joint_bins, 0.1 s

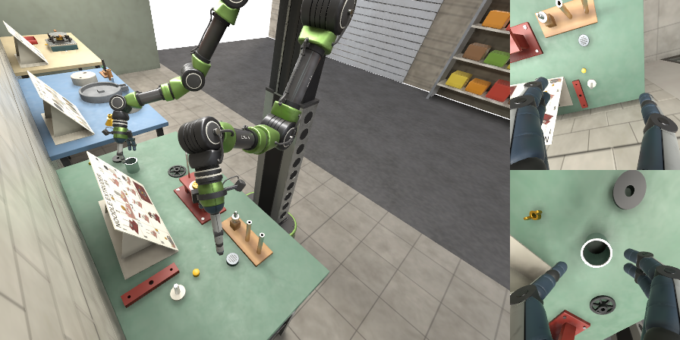R joints 25 22 54 42 -69 93, 584 -381 106, 0 0 -100, -66 -75 0, 83, tips 0 -50 145, 12 49 147, -12 50 147. L joints 9 20 98 -34 -95 -128, 589 359 341, 1 0 -100, 34 94 0, 126, tips 0 75 145, 12 -74 147, -12 -74 147. Torso joints 797. Base. Camera 787 679 856, -55 -52 -65, -74 67 9

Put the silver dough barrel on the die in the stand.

128 132 114 131 135 121 151 128 130 128 128 126 128 128 127 128 128 128 128 128 128 128 255 128 128 128 128 128 128 128 128 128 128 128 128 128
